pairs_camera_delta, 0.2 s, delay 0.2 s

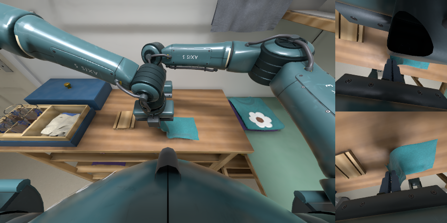R -39 -2 456, 0 81 59, 100 0 -1, 4. L -39 46 413, 0 50 87, 100 0 0, 2. Base. Head 0 48. Camera 427, 0 -67 -74

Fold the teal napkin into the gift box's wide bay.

R: position x=+29 y=-24 z=-27 rotation rx=-0.1 ry=+0.0 rz=+0.0 grip=-4 | L: position x=+29 y=-23 z=-27 rotation rx=+0.0 ry=+0.4 rz=-0.3 grip=-2 | base forward=+0 left=+0 turn_left=+0.0
